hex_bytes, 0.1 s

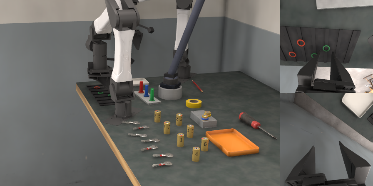R -19 505 2231, -11 99 2, -49 -3 -87, 75. L -111 593 1860, 0 100 -1, 16 -1 -99, 35. Camera 1481, 1 31 95, 100 -2 0

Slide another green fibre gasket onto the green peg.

800800800800800800000800800811800800800898
